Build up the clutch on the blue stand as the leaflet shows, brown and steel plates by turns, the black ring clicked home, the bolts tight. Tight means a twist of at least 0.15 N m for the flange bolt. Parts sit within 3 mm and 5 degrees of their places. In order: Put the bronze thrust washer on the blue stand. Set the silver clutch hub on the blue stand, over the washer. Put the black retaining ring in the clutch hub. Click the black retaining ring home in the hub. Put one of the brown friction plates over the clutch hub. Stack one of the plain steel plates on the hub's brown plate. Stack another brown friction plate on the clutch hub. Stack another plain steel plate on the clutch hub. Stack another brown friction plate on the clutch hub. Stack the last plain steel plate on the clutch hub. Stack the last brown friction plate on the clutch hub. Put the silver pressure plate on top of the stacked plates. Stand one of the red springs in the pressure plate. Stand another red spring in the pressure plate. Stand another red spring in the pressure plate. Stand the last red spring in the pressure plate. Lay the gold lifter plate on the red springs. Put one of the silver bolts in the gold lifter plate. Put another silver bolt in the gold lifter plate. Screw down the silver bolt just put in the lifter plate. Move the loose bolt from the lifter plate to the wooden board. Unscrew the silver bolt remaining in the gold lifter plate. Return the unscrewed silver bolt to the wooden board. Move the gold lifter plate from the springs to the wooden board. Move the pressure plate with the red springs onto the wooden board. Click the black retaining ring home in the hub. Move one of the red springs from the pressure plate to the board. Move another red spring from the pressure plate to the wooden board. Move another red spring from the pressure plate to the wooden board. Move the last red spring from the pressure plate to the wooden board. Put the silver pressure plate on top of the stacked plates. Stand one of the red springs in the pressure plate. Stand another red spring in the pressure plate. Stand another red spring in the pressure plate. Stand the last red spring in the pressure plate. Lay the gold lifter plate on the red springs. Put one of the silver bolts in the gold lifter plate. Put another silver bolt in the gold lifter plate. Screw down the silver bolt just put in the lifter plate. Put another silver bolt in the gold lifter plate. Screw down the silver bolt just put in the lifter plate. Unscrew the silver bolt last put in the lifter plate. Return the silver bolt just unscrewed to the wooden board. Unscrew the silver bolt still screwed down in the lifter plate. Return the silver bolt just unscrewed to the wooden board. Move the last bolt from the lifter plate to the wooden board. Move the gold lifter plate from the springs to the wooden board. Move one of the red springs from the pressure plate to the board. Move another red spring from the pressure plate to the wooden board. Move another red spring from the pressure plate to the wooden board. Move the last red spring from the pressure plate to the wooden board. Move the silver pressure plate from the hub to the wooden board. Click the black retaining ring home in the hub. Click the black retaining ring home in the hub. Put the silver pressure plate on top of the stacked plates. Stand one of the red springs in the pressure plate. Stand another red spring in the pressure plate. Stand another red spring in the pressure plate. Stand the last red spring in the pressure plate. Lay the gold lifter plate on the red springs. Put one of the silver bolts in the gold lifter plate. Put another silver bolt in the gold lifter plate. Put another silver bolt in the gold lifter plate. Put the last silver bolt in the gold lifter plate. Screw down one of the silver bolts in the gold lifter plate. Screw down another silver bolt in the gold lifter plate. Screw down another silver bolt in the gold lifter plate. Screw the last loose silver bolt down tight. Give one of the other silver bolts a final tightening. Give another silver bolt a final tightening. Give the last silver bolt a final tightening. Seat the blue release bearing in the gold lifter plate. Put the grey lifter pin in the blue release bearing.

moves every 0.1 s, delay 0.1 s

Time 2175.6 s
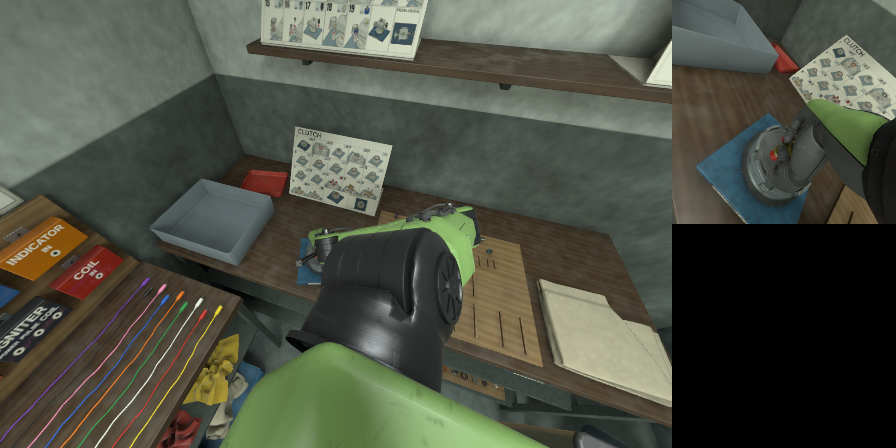C552 R488668348500600503470497595004t518533606i518561608m507543571r490541563e567598321 E434552

hold
R500500500500499501500m500501501
R500500500500494501500
R500500500500488500500
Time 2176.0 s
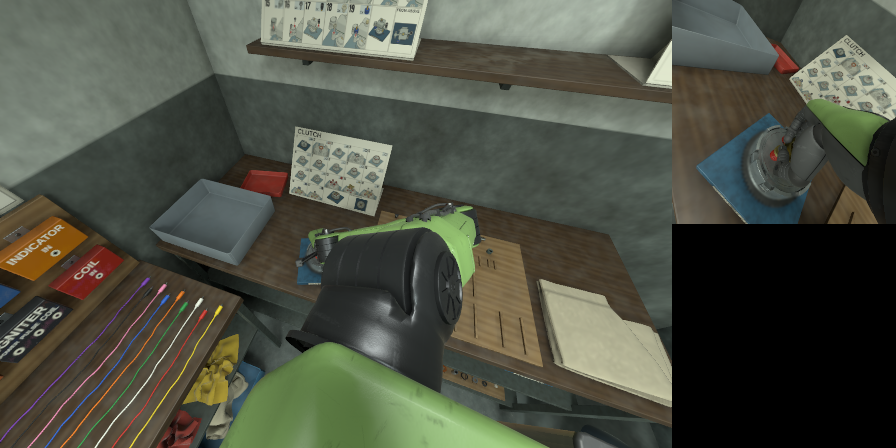C552 R488668348499600503470497595004t518533606i518562608m506543573r490540566e567597322 E434552

R499500500500484500500
R499500500499484500500
R499500500499484500500
R499500500499484499500
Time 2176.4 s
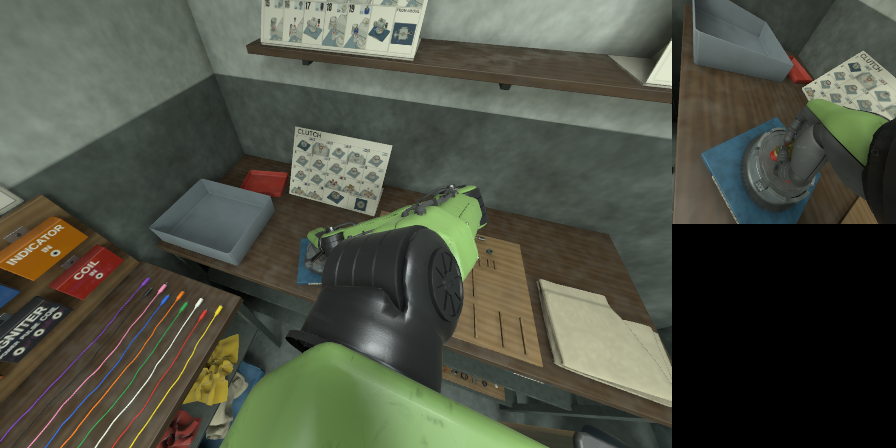C552 R488668348498600502451497587005t518533606i518562608m506544574r490540566e568588328 E434552

R500500500498484499500
R500500500498485498500
R499500499499485497500
R499500500500484497500
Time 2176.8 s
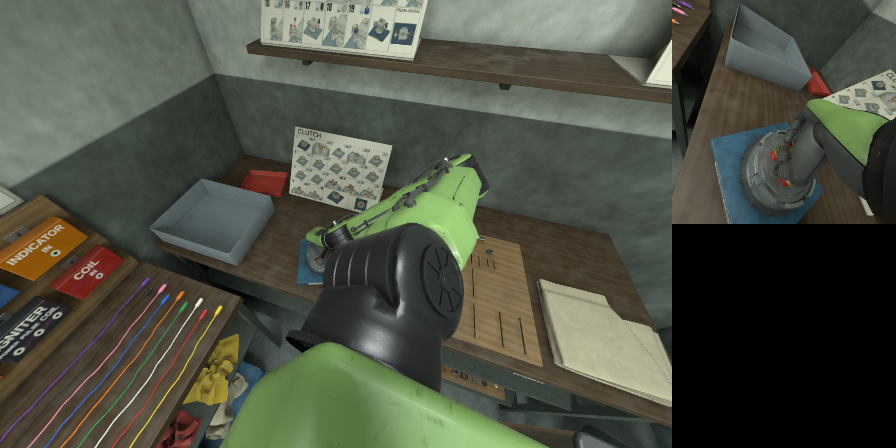C552 R487668348500600500431500573005t518533606i518562608m506544574r490540566e564576336 E434552

R499500500500484496500
R499499499500484496500
R499499500500485496500
R500500500500485496500
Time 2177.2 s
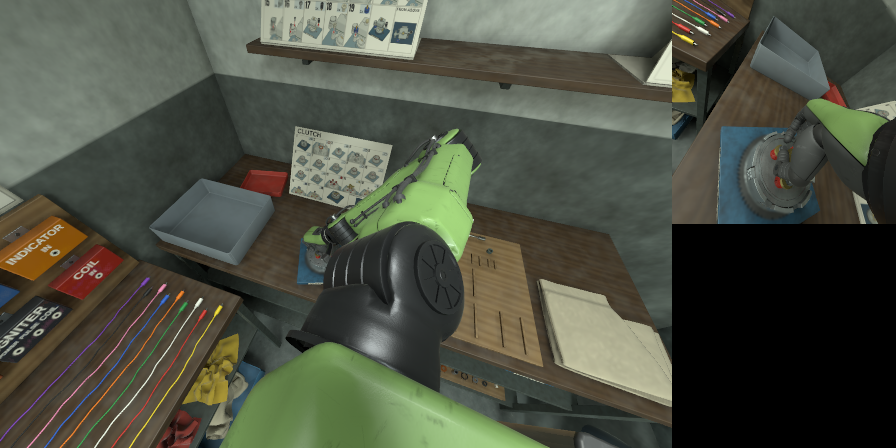C552 R487668348505600501416504554005t518533606i518562608m506544574r490540566e558568343 E434552

R499500499501484496500
R499500499501485497500
R499500500501491498500
R500500500
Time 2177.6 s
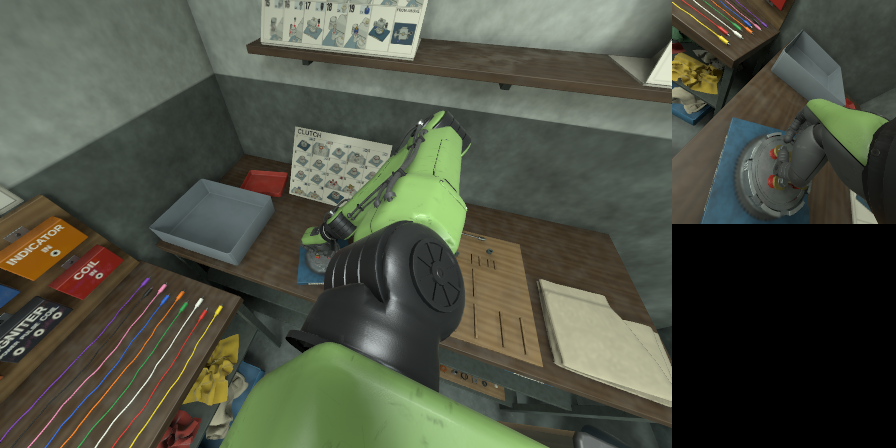C552 R487668348510599503406508534005t518533606i518562608m506544574r490540566e552562347 E434552

hold
Rt500504500i501496500
hold
Ri500495500
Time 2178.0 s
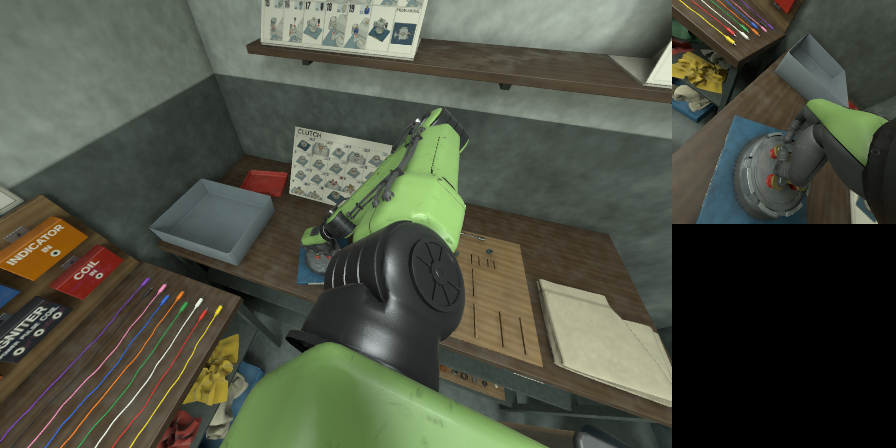C552 R487668348510599504405509531002t518535606i519560608m506544574r490540566e551561348 E434552

Rt500498500i500495500
Ri500495500
Ri500500499
Rt500503499i500498498m500500499r500500499
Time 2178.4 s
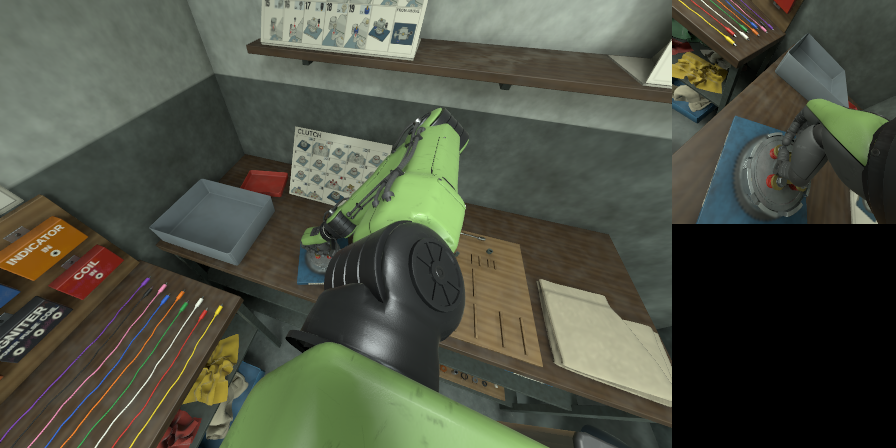C552 R487668348510599504405509532001t518534606i519555608m506544574r490540566e552561348 E434552

Rt500506497i501496496m500500497r500500497
Rt500508497i501493497
Rm500500497r500500497
Rt501507497m500500497r500500497
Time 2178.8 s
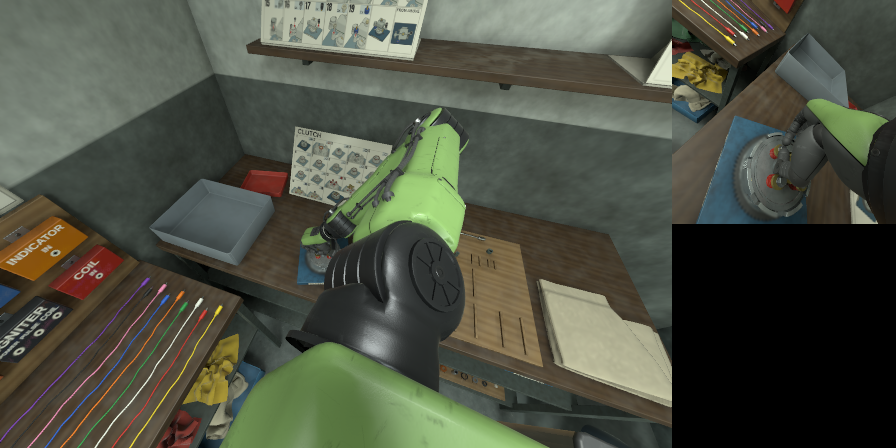C552 R487668348510599504405509532000t518535606i519556607m506544571r490540563e551561348 E434552

Rm500500497r500500497
R501500500500501500500t501508496m500500497r500500497
R501500500499507502500m500500497r500500497
R501500500499514503500
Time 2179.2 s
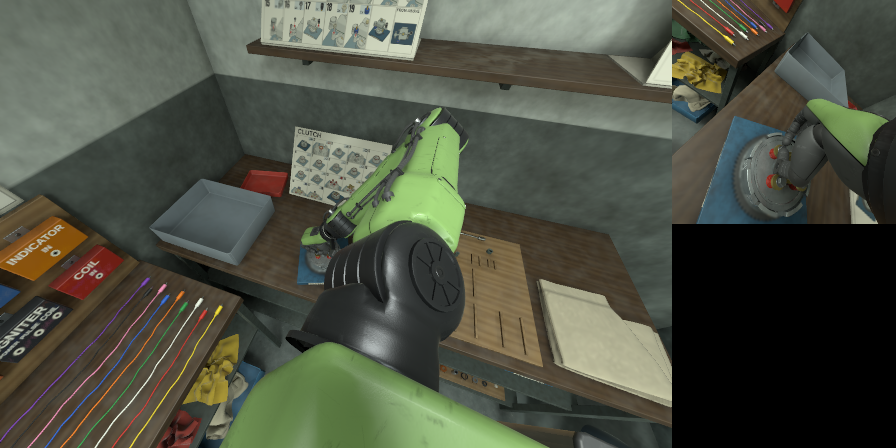C552 R487668348510599504406508533000t518535606i519555608m506544568r490540560e551561348 E434552

R501500500499517504500m500500497r500501498
R501501500499517504500
R501500500499517504500
R501500500500518504500t500507496m500501498r500501499
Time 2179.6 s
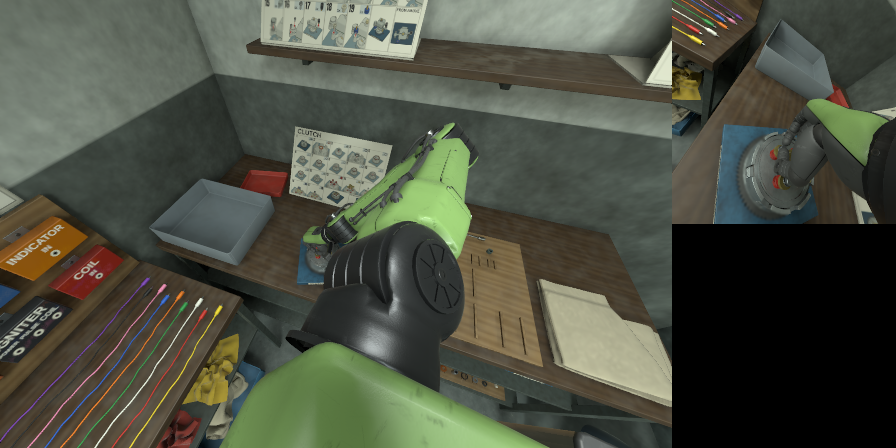C552 R487668348505600500417504555000t518535606i519556608m506544564r490541557e557566344 E434552

R501501499501518504500
R501500499501517504500
R501500500501517503500i502492495r499501499
R501500500501517502500
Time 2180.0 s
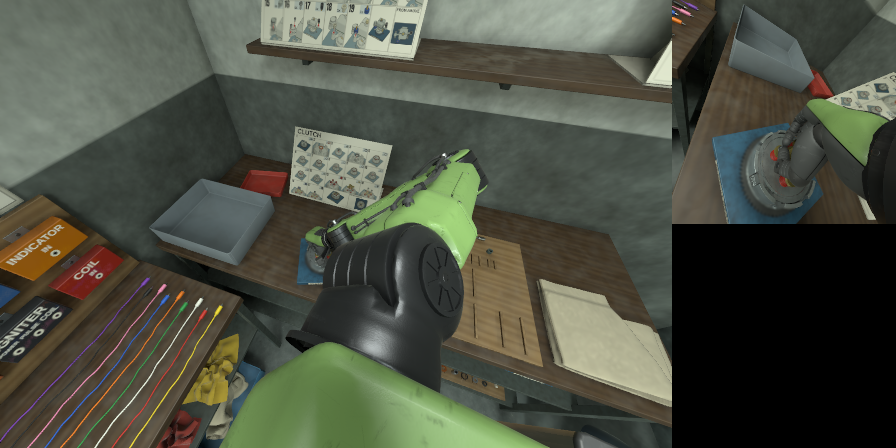C552 R487668348499600500434499575000t518535606i519556608m506545563r490542557e564576337 E434552

R501500499502517501500
R500500499502517501500
R500500499501518500500
R500500500500518500500
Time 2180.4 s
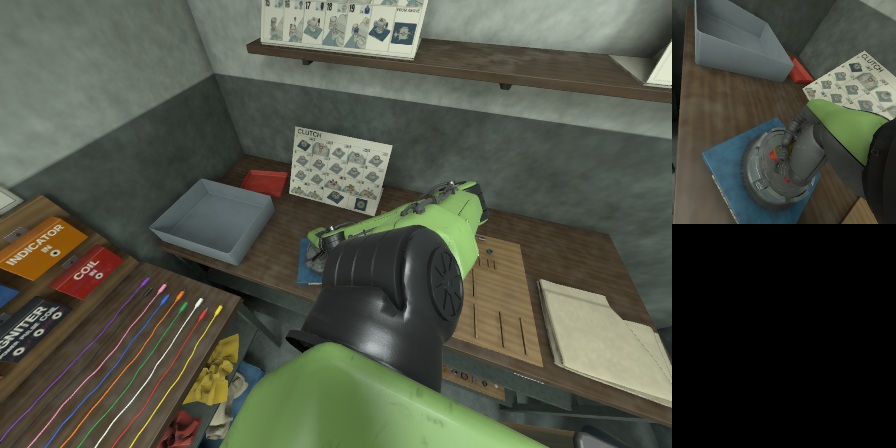C552 R488668348498600502455497589000t518535606i520556608m506545563r489543556e568588328 E434552

R500500500500517500500
R500499500500516499500t500505498i500494497
R500499500500510499500t500502499i500498499
Rt500499500i500501500
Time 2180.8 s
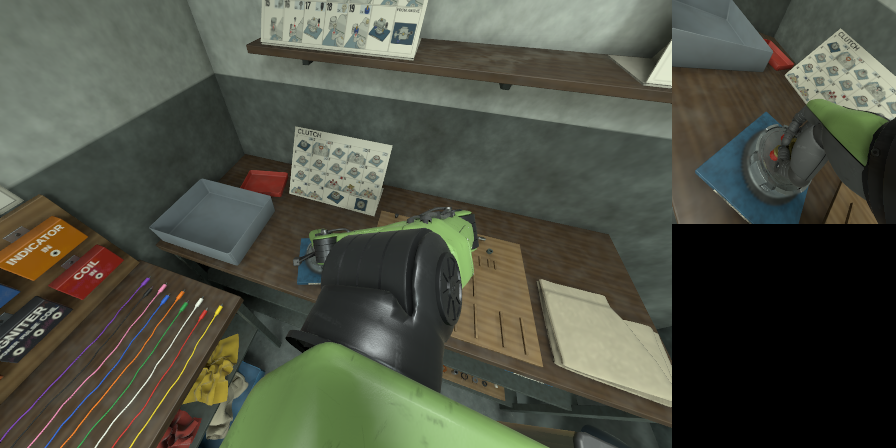C552 R488668348499600502479498598000t518535606i519556608m506545563r489543556e566599320 E434552

Rt500498500i500502500
Rt500496501i500504500
R500500500t500498500i500505500m500499502r500499502
Rt500499500i499504500m500499506r500499505
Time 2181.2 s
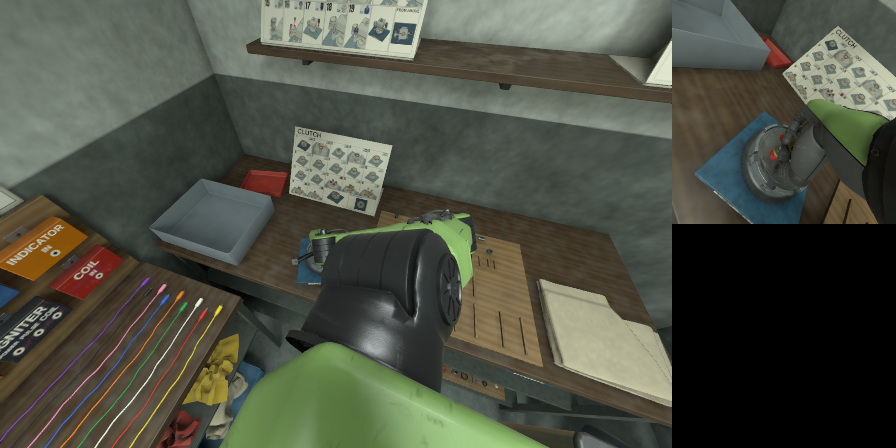C552 R488668348499600502479498598004t518533606i519559608m506545563r489543556e566601319 E434552

Ri499502500r501497506
Rm500500506r501498506
Rm500500506r501499505
hold
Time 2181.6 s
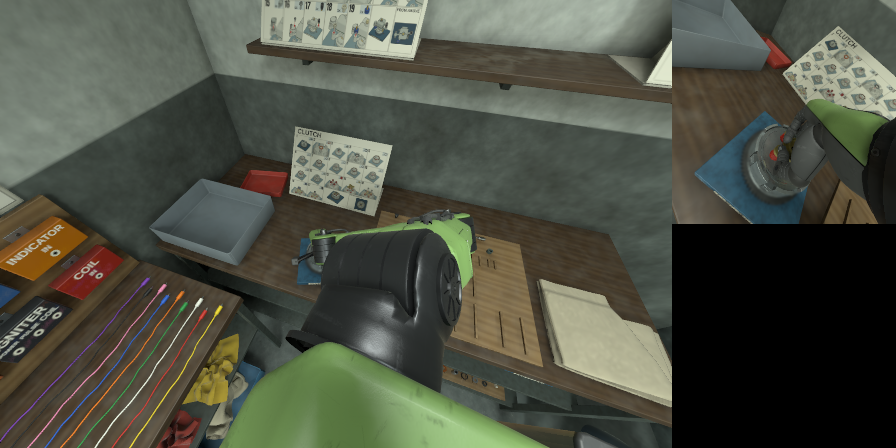C552 R488668348500600502479498598005t518533606i518562608m506544570r490540563e566601319 E434552

Rr500501502
hold
R500500500500499500500m500500501
R500500500500493500500
R500500500501486500500
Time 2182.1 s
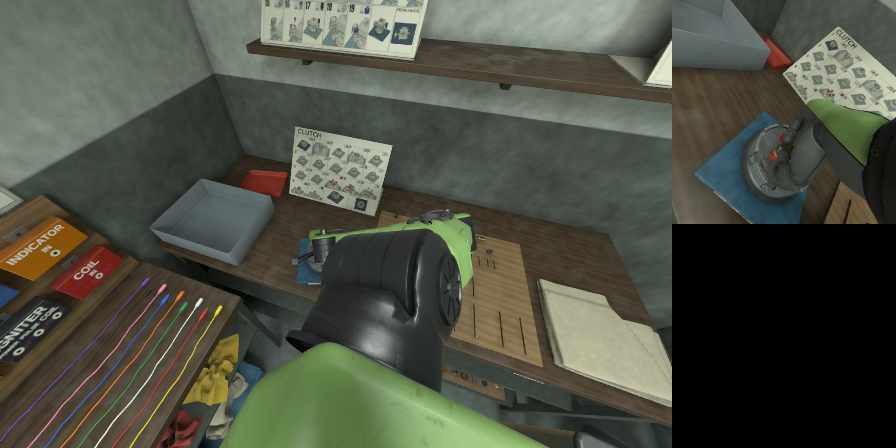C552 R488668348499600502479498598005t518533606i518562608m506544574r490541566e566601320 E434552

R499500500500483501500
R499500499500483501500
R499500499499483500500
R499500499499482500500
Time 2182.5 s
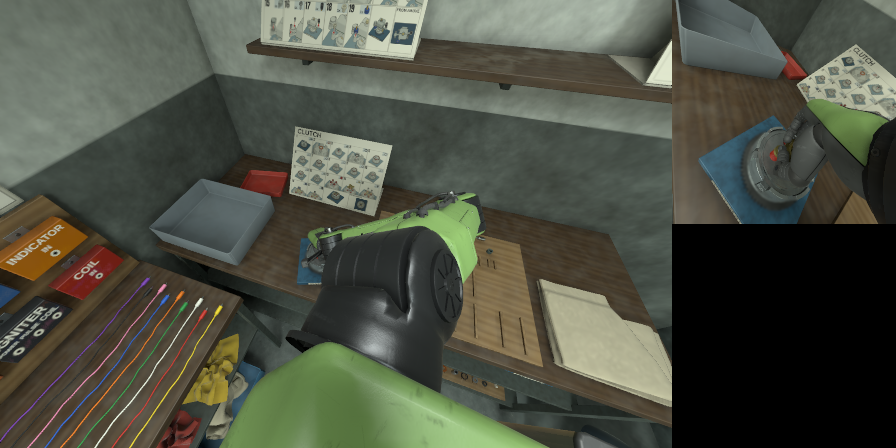C552 R488668348498600503457497590005t518533606i518562608m506544574r490541566e568591326 E434552

R500501500499482499500
R500501500498483498500
R500500499498483498500
R499500499499483497500
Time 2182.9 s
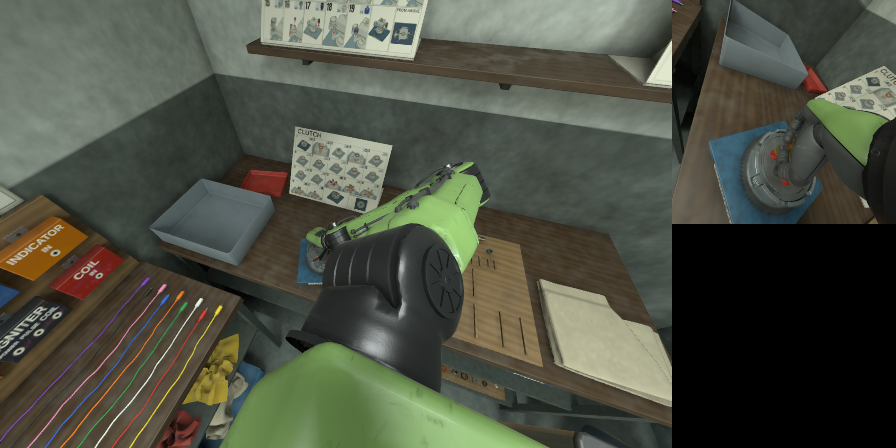C552 R488668348499600501435499576005t518533606i518562608m506544574r490541566e566578335 E434552

R499500500500483496500
R499499500500483496500
R499499500500483496500
R499500500500483496500
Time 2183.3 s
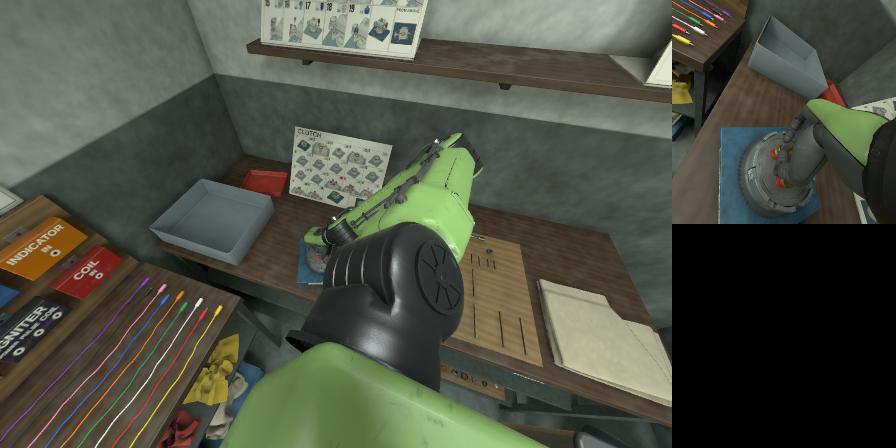C552 R487668348504600500417503556005t518533606i518562608m506544574r490541566e559569342 E434552

R499500499501483496500
R500500499501484496500
R500499500501490497500
hold
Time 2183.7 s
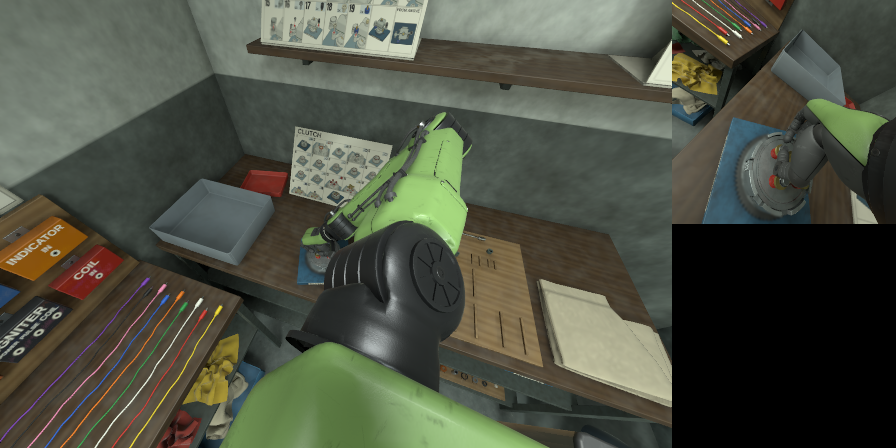C552 R487668348510599503406508534005t518533606i518562608m506544574r490541566e552562347 E434552

hold
R500500499t500504501i500496500
Ri500495500
Rt500504500i501495500
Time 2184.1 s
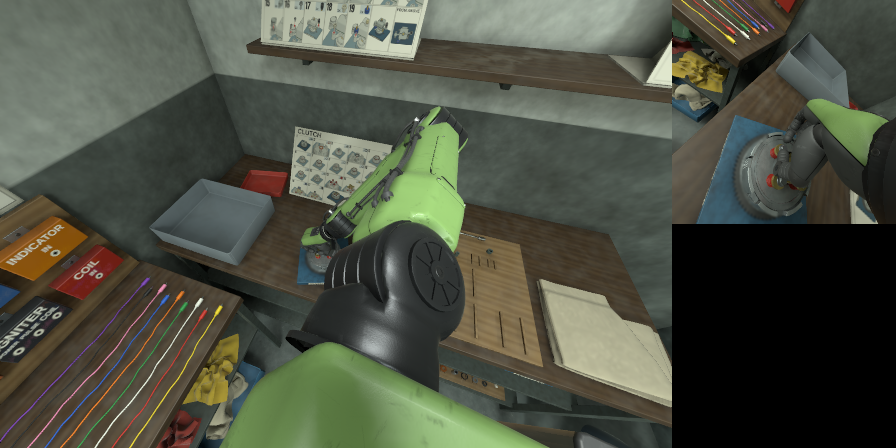C552 R487668348511599504405509531004t518533606i518561608m506544574r490541566e551561348 E434552

Ri501495500
Rt500497500i501495500
Rt500499499i500498499
Rt500503498i500496497m500500498r500500498
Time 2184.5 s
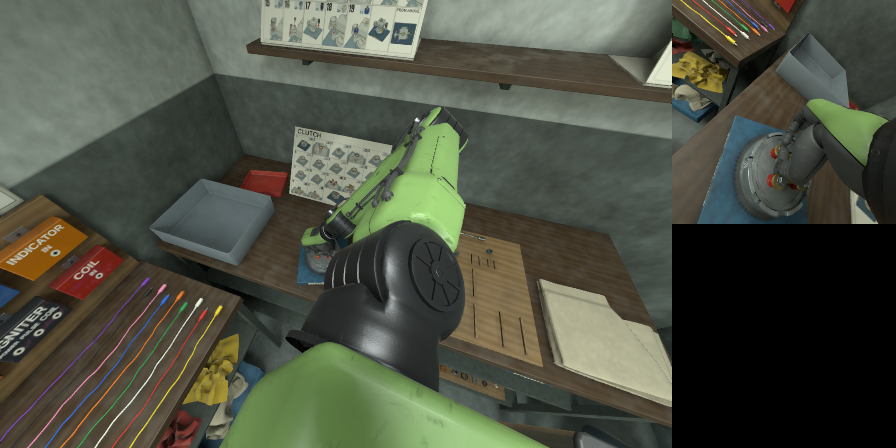C552 R487668348511599504405509531000t518535607i519556609m506544574r490541566e551561348 E434552

Rt500504497i500496496m500500497r500500497
Rt500506497i501494496m500500497
Rt501506497i502493496m500500497r500500497
R500500500500501501500t501507497i502492496m500500497r500500497
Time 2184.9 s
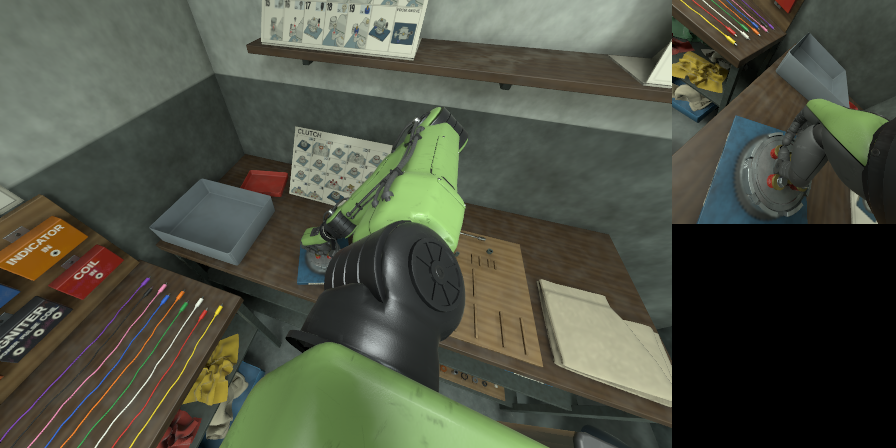C552 R487668348511599504405509531000t517535606i519556608m506544572r490541563e551561348 E434552

R500500500499507502500m500500497
R501500500499513503500t500508496i500492495m500500497r500500497
R501500500499515504500i500492495m500500497
R501500500499515504500
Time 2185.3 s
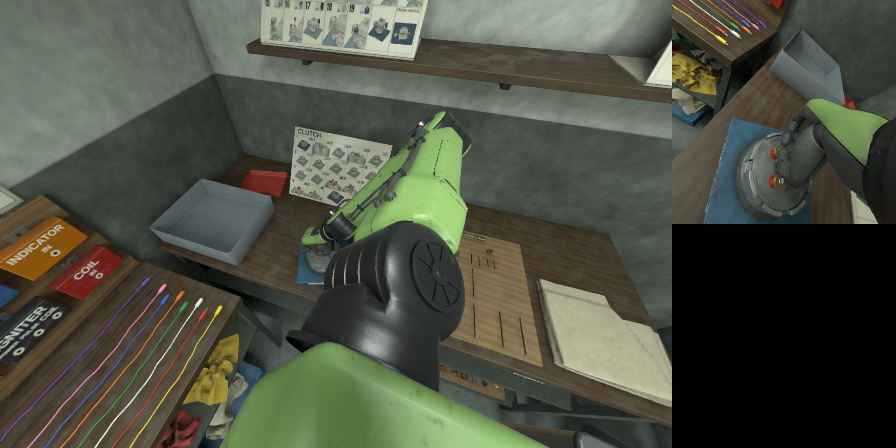C552 R487668348509600502409507540000t518535606i519556608m507544568r490541560e554563346 E434552

R502500501499516504500m500500497r500501498
R502500500500516504500
R501500500501516503500
R501501500501516503500m500501498r499501499
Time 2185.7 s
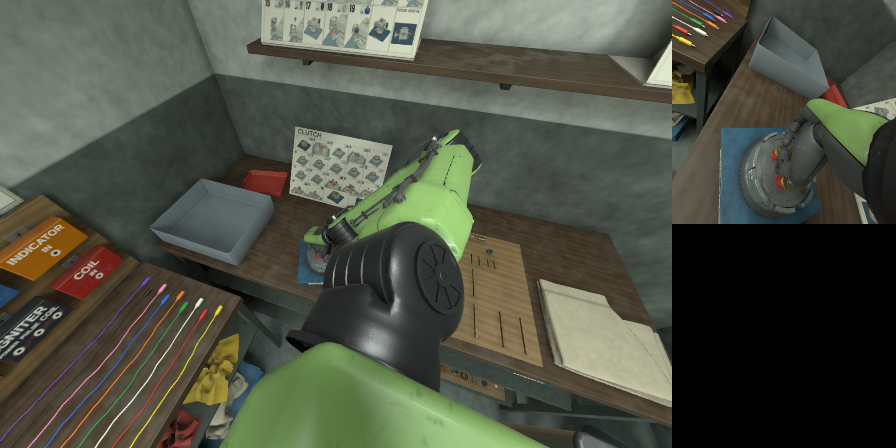C552 R488668348503600500420503561000t517535606i518556608m507544565r490541557e561570341 E434552

R501501500501516503500
R501500500501516502500
R501500500501516502500
R501500500501516501500
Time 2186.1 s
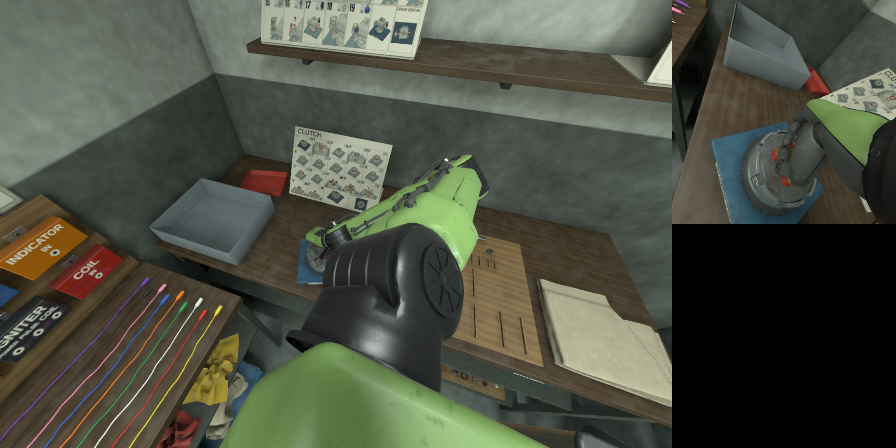C552 R488668348499600501437499578000t517535606i518556609m507545563r489542556e566579335 E434552

R501500500501516500500
R501500500501516500500
R501500500500515500500
R501500500500514499500t501505498i502493496r500501500
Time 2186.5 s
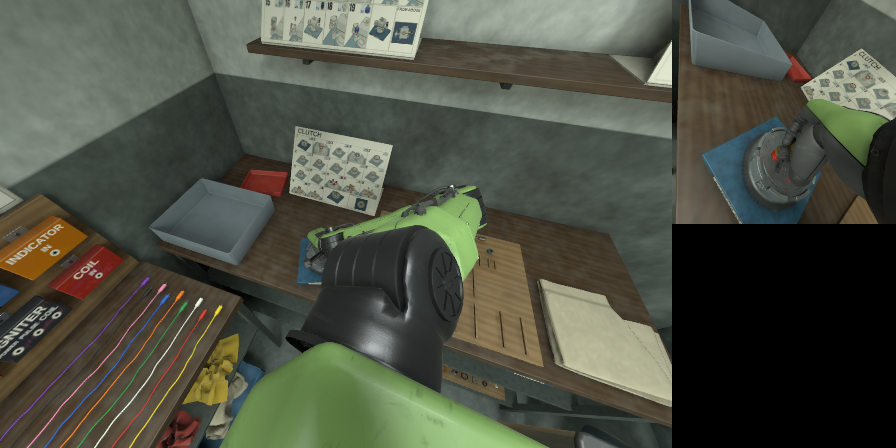C552 R488668348498600502458497591000t517536606i518556609m507545563r489542556e568591326 E434552

R501500500500509499500t500502500i500497499r500501500
Rt500499500i500501500r500499500
R501500501500501500500t500497500i499502500r500499500
Rt500496500i500504500
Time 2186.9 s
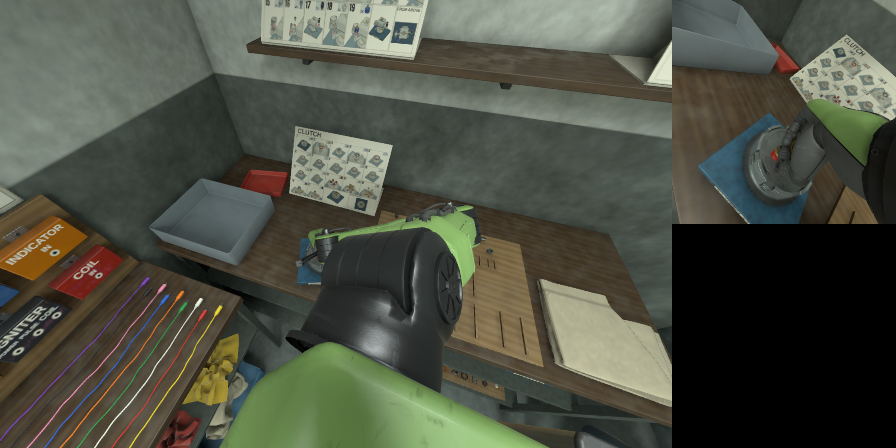C552 R488668348499600503470497595000t517536606i518557609m507545563r489543556e567597321 E434552

Rt500498500
Ri500504500m500499502r500500501
Ri500502499m500499506r500499505
Rm500498507
